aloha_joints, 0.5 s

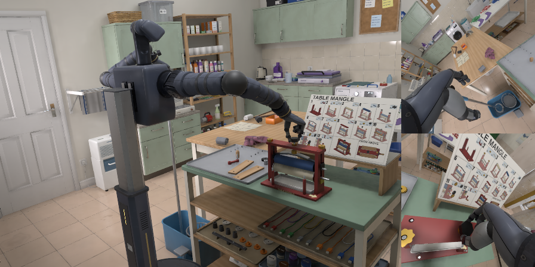R joints 47 96 -68 104 57 -41 55, 455 -555 249, 1 1 -100, 90 -43 0, 18, tips 13 24 124, 15 69 125, 7 45 63, -10 43 56, -22 42 51. L joints 78 84 -41 128 86 -93 42, 411 344 512, 0 1 -100, -100 0 0, 75, tips 15 -2 125, 24 -92 125, 6 -92 126, -10 -40 66, -21 -40 59. Torso joints 904. Base. Camera -815 -1355 701, 63 73 -26, 74 -67 -8
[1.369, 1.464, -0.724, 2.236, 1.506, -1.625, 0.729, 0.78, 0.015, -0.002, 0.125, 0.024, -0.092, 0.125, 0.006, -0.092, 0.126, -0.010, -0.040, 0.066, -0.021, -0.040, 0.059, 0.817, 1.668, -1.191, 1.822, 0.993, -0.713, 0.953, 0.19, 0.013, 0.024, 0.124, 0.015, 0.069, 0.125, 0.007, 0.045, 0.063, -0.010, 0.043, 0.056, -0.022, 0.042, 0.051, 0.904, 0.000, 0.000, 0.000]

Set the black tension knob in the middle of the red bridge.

[1.368, 1.465, -0.725, 2.235, 1.505, -1.622, 0.727, 0.78, 0.015, -0.002, 0.125, 0.024, -0.092, 0.125, 0.006, -0.092, 0.126, -0.010, -0.040, 0.066, -0.021, -0.040, 0.059, 0.871, 1.416, -1.101, 1.799, 0.786, -1.508, 1.832, 0.04, 0.017, 0.038, 0.121, 0.017, 0.053, 0.121, 0.007, 0.045, 0.063, -0.011, 0.042, 0.056, -0.022, 0.042, 0.051, 0.904, 0.000, 0.000, 0.000]
